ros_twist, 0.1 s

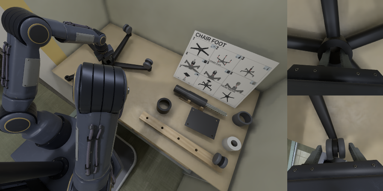R 368 64 70, 10 9 -99, 45 -89 -4, 74. L 570 253 61, 10 10 -99, 92 -39 6, 27. Base. Camera 221 -301 743, 36 27 -89, 57 -82 -2

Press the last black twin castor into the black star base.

right_twist: {linear: {x: -0.018, y: -0.039, z: 0.227}, angular: {x: 0.02, y: -0.01, z: -0.10}}
right_gripper: {position: 0.074}
left_twist: {linear: {x: 0.000, y: 0.000, z: 0.000}, angular: {x: 0.00, y: 0.00, z: 0.00}}
left_gripper: {position: 0.035}
cmd_vel: {linear: {x: 0.000, y: 0.000}, angular: {z: 0.00}}
